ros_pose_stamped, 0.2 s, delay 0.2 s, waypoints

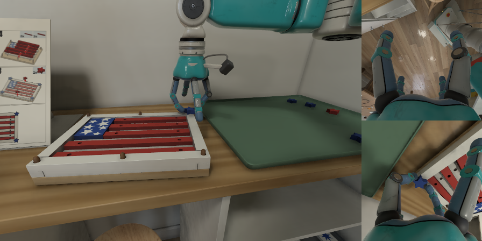R 452 -323 61, 1 0 -100, 49 87 0, 28, tips 0 -20 123, 96 0 109, 0 21 123, -95 0 110. L 332 249 203, 0 0 -100, 0 -100 0, 126, tips 0 73 123, 73 0 123, 0 -73 123, -73 0 123. Base. Head -38 24. Camera 150 -57 203, 72 -56 -41, -62 -79 0
right_pose: {position: {x: 0.4515, y: -0.3232, z: 0.0607}, orientation: {x: 0.255, y: 0.967, z: 0.000, w: 0.003}}
right_gripper: {position: 0.0281}
right_thumb: {thumb_x: 0.0000, thumb_y: -0.0205, thumb_z: 0.1227}
right_index: {index_x: 0.0956, index_y: 0.0000, index_z: 0.1089}
right_middle: {middle_x: 0.0000, middle_y: 0.0210, middle_z: 0.1235}
right_ring: {ring_x: -0.0947, ring_y: 0.0000, ring_z: 0.1099}
left_pose: {position: {x: 0.3325, y: 0.2486, z: 0.2026}, orientation: {x: -1.000, y: 0.000, z: 0.001, w: 0.000}}
left_gripper: {position: 0.1261}
left_thumb: {thumb_x: 0.0000, thumb_y: 0.0727, thumb_z: 0.1231}
left_index: {index_x: 0.0728, index_y: 0.0000, index_z: 0.1231}
left_middle: {middle_x: 0.0000, middle_y: -0.0728, middle_z: 0.1231}
left_ring: {ring_x: -0.0728, ring_y: 0.0000, ring_z: 0.1231}
base: {forward: 0.0000, left: 0.0000, turn_left: 0.000}
head: {pan: -0.663, tilt: 0.420}

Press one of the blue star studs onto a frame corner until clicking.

right_pose: {position: {x: 0.4517, y: -0.3232, z: 0.0592}, orientation: {x: 0.256, y: 0.967, z: 0.003, w: 0.000}}
right_gripper: {position: 0.0162}
right_thumb: {thumb_x: 0.0000, thumb_y: -0.0115, thumb_z: 0.1237}
right_index: {index_x: 0.0957, index_y: 0.0000, index_z: 0.1091}
right_middle: {middle_x: 0.0000, middle_y: 0.0150, middle_z: 0.1235}
right_ring: {ring_x: -0.0964, ring_y: 0.0000, ring_z: 0.1083}
left_pose: {position: {x: 0.3324, y: 0.2485, z: 0.2026}, orientation: {x: -1.000, y: 0.000, z: 0.001, w: 0.000}}
base: {forward: 0.0000, left: -0.0002, turn_left: 0.000}
